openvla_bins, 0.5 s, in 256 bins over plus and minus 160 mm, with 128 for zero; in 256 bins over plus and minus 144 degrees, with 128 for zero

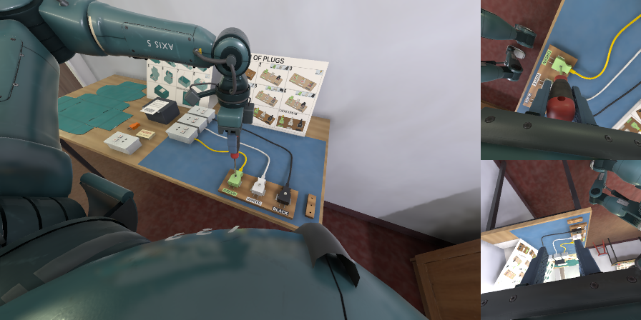R 497 24 294, -61 30 74, -39 70 -60, 44. L -17 -45 429, -2 66 75, 14 -74 66, 33. Base. Head 23 49. Camera 482, 0 -66 -75

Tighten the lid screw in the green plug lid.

128 128 128 128 128 128 103 128 128 128 128 162 167 1 128 128 128 128 128
